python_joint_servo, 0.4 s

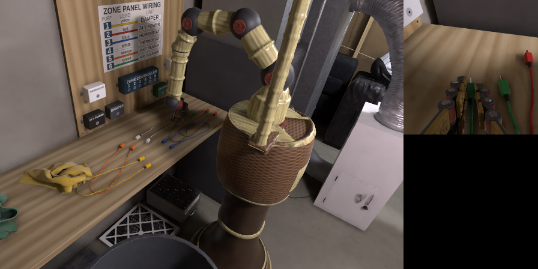R joints -2 48 41 84 79 -52 -7, 575 -199 889, 23 -77 -59, -96 -29 0, 13. Torso joints 424. Base. Camera -228 1006 1738, 39 -72 -58, -83 -55 12
arm.servo_j([-0.030, 0.845, 0.719, 1.474, 1.381, -0.915, -0.121])
arm.gripper.move(0.013)
torso.move(0.424)
base.move(0.000, 0.000, 0.000)

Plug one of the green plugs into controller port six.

arm.servo_j([-0.011, 0.706, 0.763, 1.587, 1.227, -0.909, -0.097])
arm.gripper.move(0.000)
